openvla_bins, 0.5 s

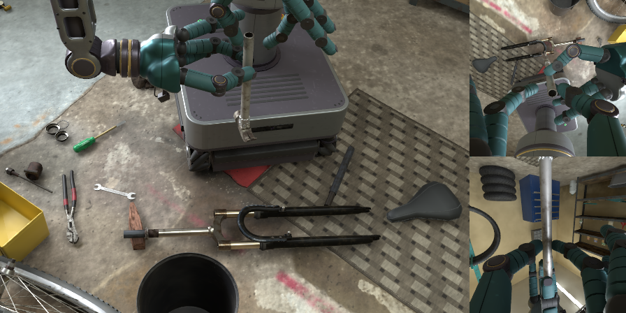R 18 -208 1169, 98 3 19, -10 -77 63, 15, tips 0 -24 231, 37 125 232, 0 19 234, -37 142 224. L 41 -259 1099, -7 64 77, -100 -9 -1, 42, tips 0 36 232, 37 -161 210, 0 -34 235, -37 -163 208. Camera 1402, 7 -64 -76

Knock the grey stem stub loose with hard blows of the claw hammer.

128 128 128 128 128 128 1 128 128 128 128 128 128 128 128 128 128 128 128 127 132 133 128 128 128 52 128 128 128 128 128 128 128 128 128 128 129 128
